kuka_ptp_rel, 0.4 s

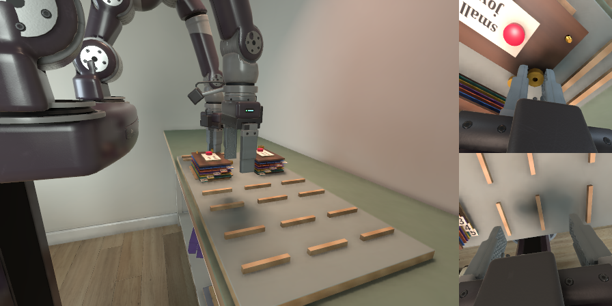R joints -16 7 39 109 0 24 16, 354 -106 128, 1 0 -100, 0 -100 0, 86. L joints 0 19 37 106 0 19 -153, 384 187 82, 0 0 -100, -45 89 0, 22. Torso joints 716. Base. Camera 185 -514 261, 33 91 -26, 94 -34 3

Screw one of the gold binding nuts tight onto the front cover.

L: PTP_REL {A1 0.17, A2 -0.05, A3 0.05, A4 0.05, A5 0.11, A6 -0.16, A7 0.09}
L: GRIP(32.6)
